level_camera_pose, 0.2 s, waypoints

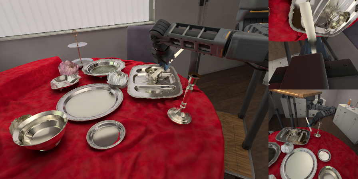R 135 311 745, 19 84 51, -63 -30 72, 18. Camera 535, -3 51 86, 100 5 0
R534578436519584551437470572018

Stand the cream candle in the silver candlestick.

R538572431521575563430467563000
